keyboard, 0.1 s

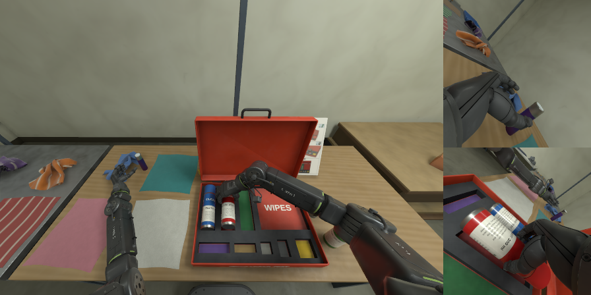R 26 583 296, -1 100 -1, -100 -1 0, 45, tips 12 9 105, 17 67 105, 3 67 105, -11 67 102, -24 62 92. L -445 553 450, 26 0 97, 97 -1 -26, 59, tips 12 -4 105, 18 -76 105, 3 -76 105, -11 -76 102, -23 -75 91. Base. Head 0 43. Camera 650, 0 68 73, 100 0 0

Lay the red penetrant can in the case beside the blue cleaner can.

R> f4 w1 x15
